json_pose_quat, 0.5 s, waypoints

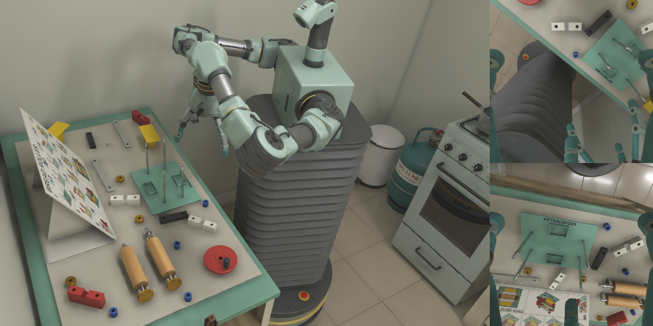R 381 52 1076, 0 0 -100, 0 100 0, 142, tips 0 -82 147, 71 41 147, -71 41 147. L 386 222 1155, -1 -1 -100, 100 0 -1, 142, tips 0 82 147, 71 -41 147, -71 -41 147. Base. Camera 517 1166 1847, -20 -75 -63, -98 18 9
{"right": {"position": [0.381, 0.052, 1.076], "rotation": [0.001, 0.000, -1.000, 0.002], "gripper": 0.142, "thumb": [0.000, -0.082, 0.147], "index": [0.071, 0.041, 0.147], "middle": [-0.071, 0.041, 0.147]}, "left": {"position": [0.386, 0.222, 1.155], "rotation": [0.000, 0.706, 0.708, -0.004], "gripper": 0.142, "thumb": [0.000, 0.082, 0.147], "index": [0.071, -0.041, 0.147], "middle": [-0.071, -0.041, 0.147]}, "base": [0.000, 0.000, 0.000]}

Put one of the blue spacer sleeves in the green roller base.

{"right": {"position": [0.380, 0.051, 1.076]}, "left": {"position": [0.385, 0.221, 1.156], "rotation": [0.000, 0.706, 0.708, -0.003]}, "base": [0.021, 0.063, -0.014]}
